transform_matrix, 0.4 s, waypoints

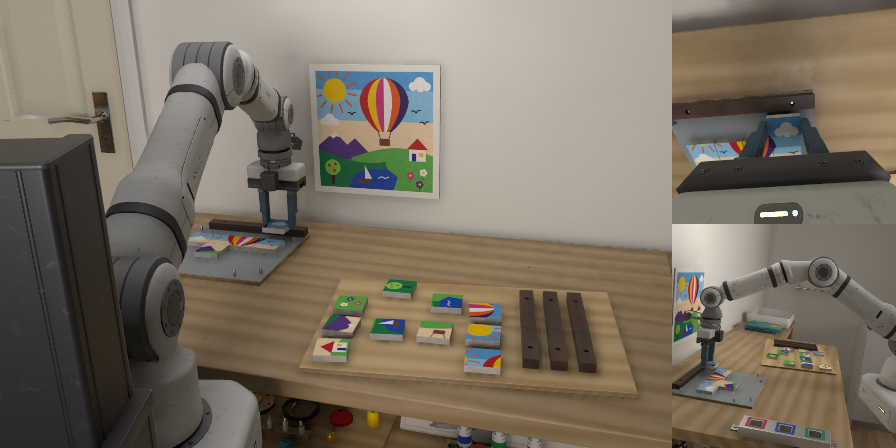R 752 -62 50, 0 1 -100, -26 -97 -1, 47. Base. Camera -669 -313 561, 94 9 -34, 8 -100 -4
matrix: 0.966 -0.257 -0.002 0.752 -0.257 -0.966 0.007 -0.062 -0.004 -0.007 -1.000 0.050; gripper: 0.047
base: 0.000 0.000 0.000

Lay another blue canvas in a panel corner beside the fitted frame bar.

matrix: 0.967 -0.255 -0.002 0.752 -0.255 -0.967 0.007 -0.062 -0.004 -0.006 -1.000 0.047; gripper: 0.041
